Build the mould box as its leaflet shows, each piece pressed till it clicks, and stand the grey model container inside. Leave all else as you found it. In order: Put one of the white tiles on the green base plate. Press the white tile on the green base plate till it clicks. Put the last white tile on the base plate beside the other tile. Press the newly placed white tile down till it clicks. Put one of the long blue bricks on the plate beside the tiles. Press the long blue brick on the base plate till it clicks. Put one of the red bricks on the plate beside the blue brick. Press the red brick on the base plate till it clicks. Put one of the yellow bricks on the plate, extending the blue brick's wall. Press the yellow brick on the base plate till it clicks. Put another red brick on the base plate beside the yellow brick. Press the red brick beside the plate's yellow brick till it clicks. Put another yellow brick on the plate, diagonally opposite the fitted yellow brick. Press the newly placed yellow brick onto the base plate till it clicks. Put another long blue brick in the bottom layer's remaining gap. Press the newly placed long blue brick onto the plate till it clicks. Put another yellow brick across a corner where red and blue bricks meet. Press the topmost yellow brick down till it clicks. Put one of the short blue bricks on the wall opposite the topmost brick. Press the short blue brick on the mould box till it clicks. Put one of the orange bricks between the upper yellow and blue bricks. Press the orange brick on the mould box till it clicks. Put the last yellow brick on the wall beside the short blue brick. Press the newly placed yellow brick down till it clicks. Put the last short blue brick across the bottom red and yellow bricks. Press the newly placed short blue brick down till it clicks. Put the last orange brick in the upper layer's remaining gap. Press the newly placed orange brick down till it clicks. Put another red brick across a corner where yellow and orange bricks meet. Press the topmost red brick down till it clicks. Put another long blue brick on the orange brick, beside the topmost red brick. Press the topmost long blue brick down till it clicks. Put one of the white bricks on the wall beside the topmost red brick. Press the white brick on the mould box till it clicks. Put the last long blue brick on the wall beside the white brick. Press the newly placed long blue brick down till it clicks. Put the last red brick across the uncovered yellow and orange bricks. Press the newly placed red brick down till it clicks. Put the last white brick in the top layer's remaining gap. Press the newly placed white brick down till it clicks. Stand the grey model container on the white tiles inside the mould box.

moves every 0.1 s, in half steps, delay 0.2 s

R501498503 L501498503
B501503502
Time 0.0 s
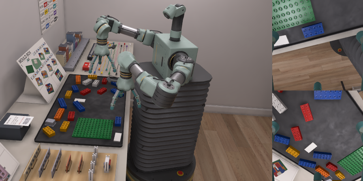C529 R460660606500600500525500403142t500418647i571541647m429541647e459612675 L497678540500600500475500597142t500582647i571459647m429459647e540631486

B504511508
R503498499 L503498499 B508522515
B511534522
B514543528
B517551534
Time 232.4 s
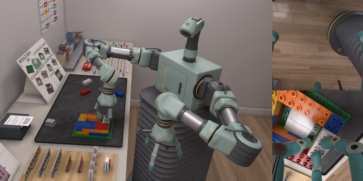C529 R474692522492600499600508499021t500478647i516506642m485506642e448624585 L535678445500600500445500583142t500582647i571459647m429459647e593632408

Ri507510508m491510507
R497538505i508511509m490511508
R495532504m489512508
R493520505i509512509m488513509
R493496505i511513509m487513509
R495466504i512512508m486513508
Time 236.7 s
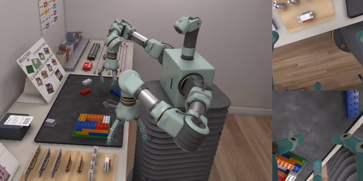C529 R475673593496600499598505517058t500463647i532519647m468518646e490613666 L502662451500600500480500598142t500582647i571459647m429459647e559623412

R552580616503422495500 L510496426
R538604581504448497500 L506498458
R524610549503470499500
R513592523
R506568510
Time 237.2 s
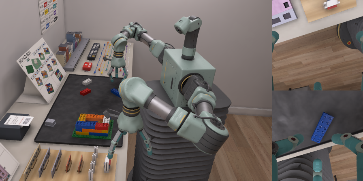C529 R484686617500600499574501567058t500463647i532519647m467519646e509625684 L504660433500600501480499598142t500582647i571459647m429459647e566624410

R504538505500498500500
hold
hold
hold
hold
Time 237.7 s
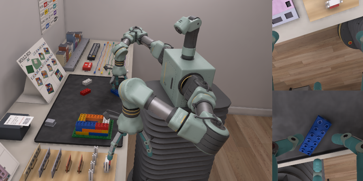C529 R485697619500600500571500570058t500463647i532519647m467519646e509629684 L504660433500600500480500598142t500582647i571459647m429459647e566624410

hold
hold
L503494504
hold
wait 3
R503506499
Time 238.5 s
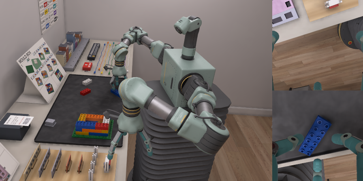C529 R485697619500600500571500570058t500463647i532519647m467519646e509629684 L504660433500600500480500598142t500582647i571459647m429459647e566623410

R504514497e493498496
R504526497
R503532499
R502532501
R502528501
hold
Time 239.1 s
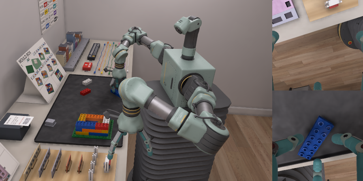C529 R485702618500600500571500570058t500463647i532519647m467519646e508630684 L504660433500600500480500598142t500582647i571459647m429459647e566623410

hold
R502502501
Rt500505500i496498500m503498500
Rt500513500i490494500m510494500
Rt500513500i490494500
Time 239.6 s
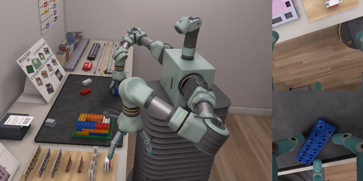C529 R486705618500600500571500570057t500464647i532519647m468518646e507631683 L504660433500600500480500598142t500582647i571459647m429459647e566623410

Rt500512499i490494500m510494500
Rt500503498i498498499m501499499
Rt500506497i495495497m504496497
Rt500509496i493493496m507494496 L502498501
Ri493493496
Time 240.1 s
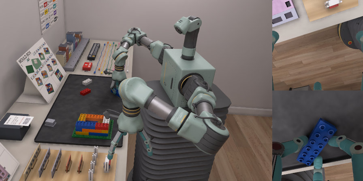C529 R486705618500600500571500570042t500471647i524516647m475516647e508631684 L504660433500600500480500598142t500582647i571459647m429459647e566623410

Rt500511496m506493497
Rt500510497i497493498m503493499
hold
hold
R501464498i499493499m501493499
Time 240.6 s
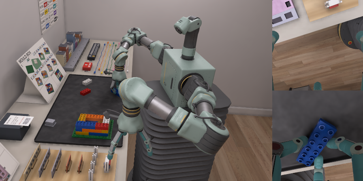C529 R486705618500600500571500570036t500472647i520514645m479514645e508631684 L504660433500600500480500598142t500582647i571459647m429459647e566623410

R499428493
R493392474500494500500
R485380447500488500500
R473402409500478500500i495495497m505496497e416430424
R465434378500470500500e390434392
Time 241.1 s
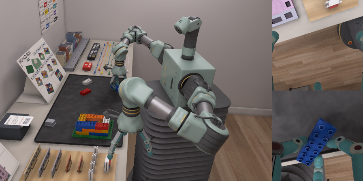C529 R484691615500600500570500572036t500471647i521514645m479514646e506625682 L504660433500600500480500598142t500582647i571459647m429459647e566623410

R461466355500462500500e379448370
R460486345497458501500e385462358
R462494340497454501500
R465498339495452502500
R470498339495450502500
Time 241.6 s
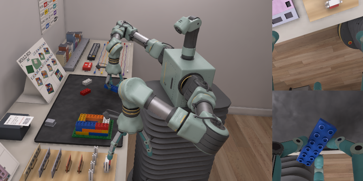C529 R476683587500600500549500587036t500472647i520515645m480515645e483614656 L503660433500600500480500598142t500582647i571459647m429459647e566623410

R474498339495450502500
R476498340497450501500
R478498344497454501500
R482498359497460501500
R487500380497470501500
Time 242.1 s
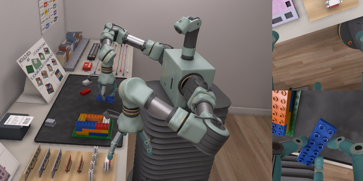C529 R470683554500600498516502599036t500472647i520515645m480515645e470612624 L504660433500600500480500598142t500582647i571459647m429459647e566623410

R492508417497480501500
R495518450497488501500
R498520478
R498518495
R500510500
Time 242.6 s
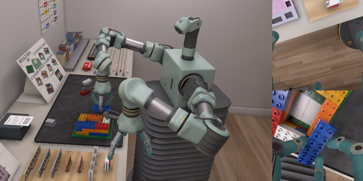C529 R468685536501600497501503600036t500472647i520515645m480515645e468614608 L504660433500600500480500598142t500582647i571459647m429459647e566623410

hold
hold
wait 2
R503500504
R503502504
R503512504499502502500
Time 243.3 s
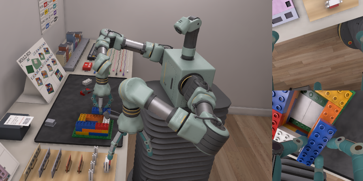C529 R468687536500600497501503600036t500472647i520515645m480515645e468615607 L504660433500600500480500598142t500582647i571459647m429459647e566623410

R503520504
R501524503
R502524501500500500500
R502520501
R502514501
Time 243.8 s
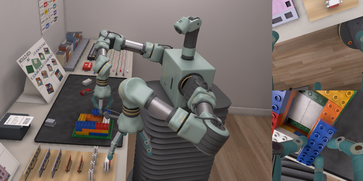C529 R468690536500600497502503600036t500472647i520515645m480515645e467618607 L504660433500600500480500598142t500582647i571459647m429459647e566623410

R502510501i495494498m503494498
R502506501t500508498i496496499m502496499
Rt500503499i499499500m501499500
Rt500499500i501500500m499500500
Rt500497500i502501500m498501500
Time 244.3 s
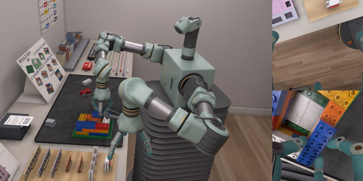C529 R468693536500600497502503600036t500472647i520515645m480515645e467619607 L504660433500600500480500598142t500582647i571459647m429459647e566623410

Rt500496500i503501500m496501500
Rt500496500i504502500m495502500
Rt500496500i507502501m492502501
Ri507501501
Rt500499499i505500501m496500501
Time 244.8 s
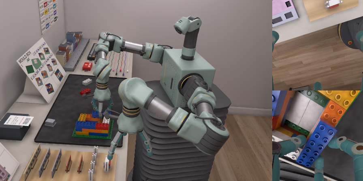C529 R468694536500600497502503600045t500467647i523517645m476517645e467619607 L504660433500600500480500598142t500582647i571459647m429459647e566623410

Rm498500501
R501498503
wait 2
R501484503m499499500
R502470501t500504500i498498500m503497500
R502462501t500512500i491494500m510494500
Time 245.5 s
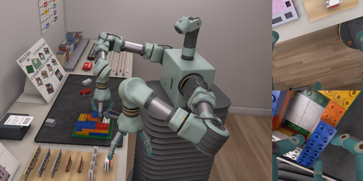C529 R468693536500600497502503600052t500465646i529517646m471518646e467619607 L504660433500600500480500598142t500582647i571459647m429459647e566623410

R502464496498500499500
R503476490496500500500t500502500i498499500m502499500
R500486482493500501500t500505499i493496498m507496498
R501496480493500501500t500501500i500500501m500499500
R500502482t500505499i495497499m505497499
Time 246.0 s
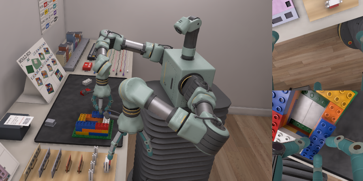C529 R468688534500600495502505600035t500474646i522513646m478513646e467616607 L504660433500600500480500598142t500582647i571459647m429459647e566623410

R501510489496500500500t500501501i500500501m500500501
R500520496t500502499i498499499m502499499
R502530501t500505499i494497498m506497498
R501536503t500499500i500500501m499500501
R503540504t500498501
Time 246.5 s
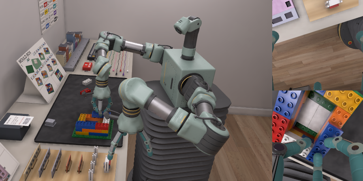C529 R468690532500600492502508600023t500480646i517510645m483510645e467619606 L504660433500600500480500598142t500582647i571459647m429459647e566623410

R503546504t500497501i505503504m495503504
R501546503i505504504m494504505
R501542503i507504505m493504505
Ri507505506m492505506
Ri508505506m491505506
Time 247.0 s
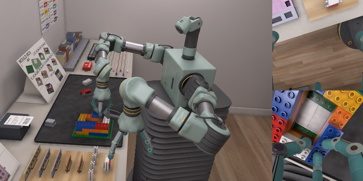C529 R468691532499600492502508600022t500478646i515508643m485509643e467620605 L504659433500600500480500598142t500582647i571459647m429459647e566623411

Ri509506507m490506507
Ri510506507
R502520501i512507507m489506508
R503480499i513507508m488507508
R496446512499496497500i514508508m487507508
R486418535498490499500i514506506m486507506
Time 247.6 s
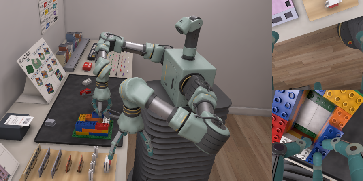C529 R468691531500600493502507600023t500478646i516510646m485510646e467619605 L504660433500600500480500598142t500582647i571459647m429459647e566623411

R472416574499480502500t500492500i517508502m486507501
R459440612502468501500t500484500i511506496m491505496
R447470639502458501500i505503495m496502495
R438490652504450500500i500500496
R433496657504446500500
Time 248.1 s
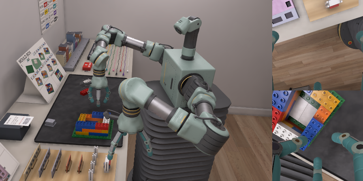C529 R461679546500600493486507599059t500465647i534520648m467519648e470611620 L504660433500600500480500598142t500582647i571459647m429459647e566623410

R435498658506442501500
R435496658505440503500
R437498659505438503500
R434498660505440503500
R434500660505442503500
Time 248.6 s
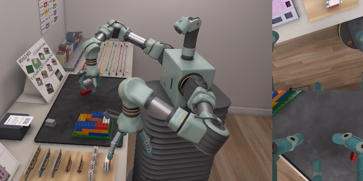C529 R447678578501600497449504586060t500462646i533519647m467519646e477609643 L504660433500600500480500598142t500582647i571459647m429459647e566623410

R437510654504446502500
R440534647503452504500
R452560621503462504500
R466586586504476502500
R483588550502486501500
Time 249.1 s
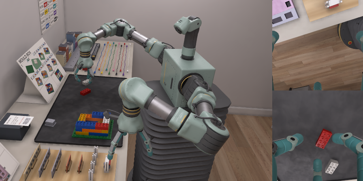C529 R434683608500600499422501562060t500462646i533519647m467519646e484613657 L504660433500600500480500598142t500582647i571459647m429459647e566623410

R492576523
R499550511
hold
hold
hold
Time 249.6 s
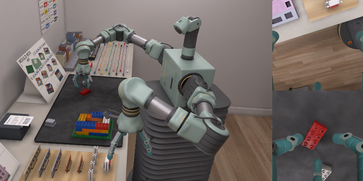C529 R431697614500600500418500557060t500462646i533519647m467519646e484620659 L504660433500600500480500598142t500582647i571459647m429459647e566623410

hold
R503506499
R503514499
R503524499
R502532501
R502532501
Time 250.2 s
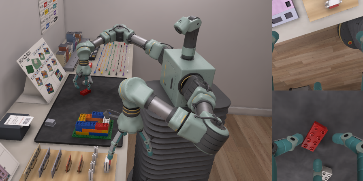C529 R432699614500600500418500557060t500462646i533519647m467519646e483621659 L504660433500600500480500598142t500582647i571459647m429459647e566623410

R502528501
R502516501
hold
hold
Rt500504500i496498500m503498500
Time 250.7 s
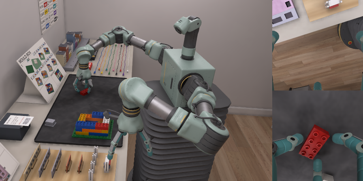C529 R432704614500600500418500557060t500462646i533519647m467519646e483624659 L504660433500600500480500598142t500582647i571459647m429459647e566623410

Rt500512500i489494500m510494500
Rm510494500
Rt500512500i489494500m510494500
Rt500501499i499498499m501499499
Rt500504497i496496497m504497497
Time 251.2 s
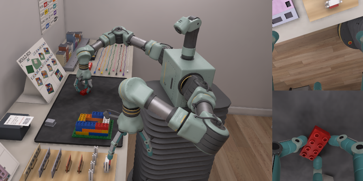C529 R432704614500600500418500557042t500471647i524515647m475515647e483624659 L504660433500600500480500598142t500582647i571459647m429459647e566623410

R502500501t500507496i493493495m507494495
Ri493494497m507494497
Rt500509497
Rt500509498i498495499m502495500
Ri499494499m501494500
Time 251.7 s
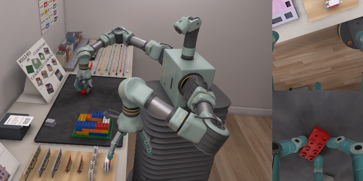C529 R432705614500600500418500557036t500471646i520514645m480514645e483624659 L504660433500600500480500598142t500582647i571459647m429459647e566623410

Rt500508498i495495498m505495498
hold
hold
R502466501
R503432495500502500500
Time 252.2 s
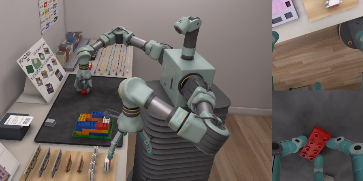C529 R432705614500600500418500557036t500471647i520514645m480514645e482624659 L504660433500600500480500598142t500582647i571459647m429459647e566623410

R506396476500508500500
R514382453500514500500
R520398415500526500500
R525428384498538499500
R531462360499548497500e458476417
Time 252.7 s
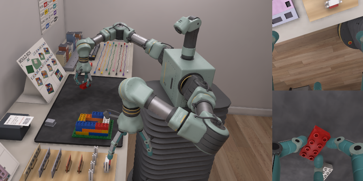C529 R433687608500600500422500563036t500471647i520514645m480514645e483615656 L504660433500600500480500598142t500582647i571459647m429459647e566623410

R534484350499556497500e455484406
R536494347499560497500
R536496347496564498500
R536496347496564500500
R535498349496564500500
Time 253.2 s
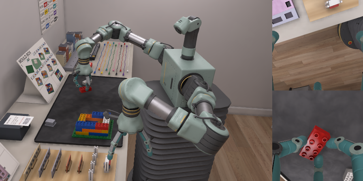C529 R439683578501600499451501587036t500471647i520514645m480514645e474611638 L504660433500600500480500598142t500582647i571459647m429459647e566623410

R535498349496560500500
R533500352496556500500
R529500368497546501500
R527500390497536501500
R520508424498524499500
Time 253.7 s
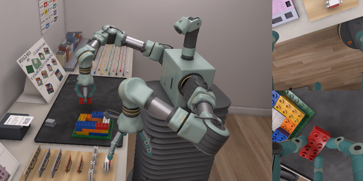C529 R445683547500600497490503599036t500471647i520514645m480514645e468613615 L504660433500600500480500598142t500582647i571459647m429459647e566623410

R513516455498514499500
R506520480
R503518495
R502510501499502502500
hold
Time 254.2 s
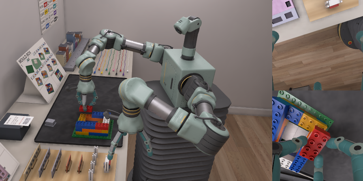C529 R448686537501600496501504600036t500471647i520514645m480514645e467616606 L504660433500600500480500598142t500582647i571459647m429459647e566623410

hold
hold
hold
R501500503500498500500
R501504503
R501512503
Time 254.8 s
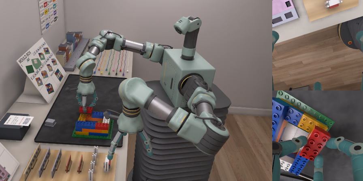C529 R448687537500600496502504600036t500471647i520514645m480514645e467616606 L504660433500600500480500598142t500582647i571459647m429459647e566623410

R501520503
R501524503
R504524502
R504518502
R504514502
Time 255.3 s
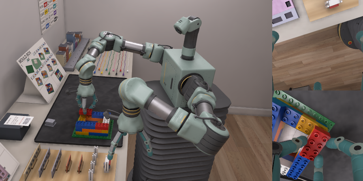C529 R448691537500600496501504600036t500471647i520514645m480514645e467619606 L504660433500600500480500598142t500582647i571459647m429459647e566623410

R503510504
Rt500506498i497496498m503497498
R503504504t500502500i499499500m501499500
Rt500499500i501500500m499500500
Rt500498500i502501500m497501500
Rt500497499i504502500m496502500
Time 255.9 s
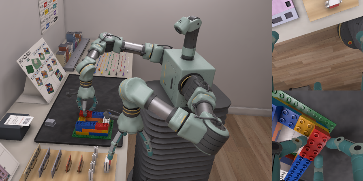C529 R448693537500600496501504600036t500470647i520514645m480514645e467620606 L504660433500600500480500598142t500582647i571459647m429459647e566623410

Rt500496499i505502500m495502500
Rt500496500i507502501m494502501
R502496501t500499500i506501501m494501501
Ri505501501
Rt500501500m497501501
